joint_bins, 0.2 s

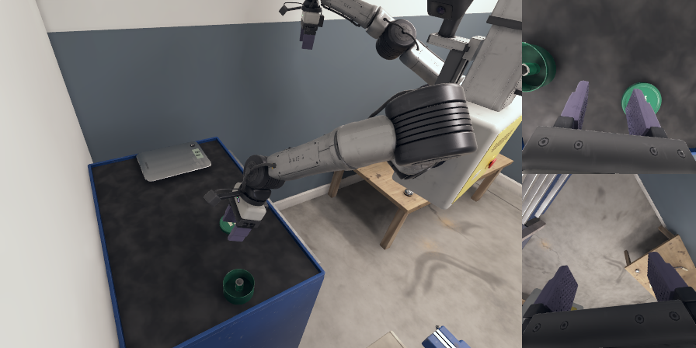R joints 122 -17 -115 19 -47 108 -13, 605 61 342, 0 1 -100, 76 -65 0, 94. L joints 27 134 -65 122 83 -40 -101, 210 666 74, 14 37 -92, 93 -37 -1, 51. Torso joints 403. Base. Camera -178 952 631, 57 -53 -62, -63 -77 7

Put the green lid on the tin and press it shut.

128 128 128 128 128 128 128 255 119 115 148 129 124 120 129 236 128 128 128 128
